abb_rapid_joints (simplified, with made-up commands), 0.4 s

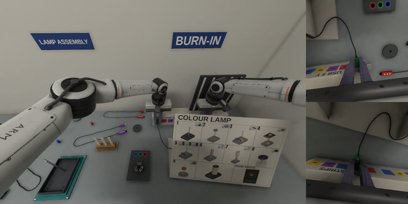R joints 97 39 -121 74 103 -66 29, 551 -303 55, 1 0 -100, -3 100 0, 16. L joints 89 -5 -112 51 -76 73 -123, 542 -28 55, 0 0 -100, -4 100 0, 15. Torso joints 384. Base. Head 0 41. Camera 155 0 561, 75 0 -66, 0 -100 0
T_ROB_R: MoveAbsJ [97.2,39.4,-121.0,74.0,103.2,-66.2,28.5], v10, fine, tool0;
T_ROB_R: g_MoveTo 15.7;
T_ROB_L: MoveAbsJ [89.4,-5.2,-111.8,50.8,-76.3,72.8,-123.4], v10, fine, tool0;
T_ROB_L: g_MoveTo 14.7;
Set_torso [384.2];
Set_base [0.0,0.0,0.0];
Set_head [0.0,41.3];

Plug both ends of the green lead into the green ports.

T_ROB_R: MoveAbsJ [97.3,39.6,-121.1,74.5,103.0,-66.1,28.8], v10, fine, tool0;
T_ROB_R: g_MoveTo 31.7;
T_ROB_L: MoveAbsJ [89.5,-5.1,-111.8,51.2,-76.3,72.8,-123.3], v10, fine, tool0;
T_ROB_L: g_MoveTo 31.7;
Set_base [-0.3,0.0,0.0];
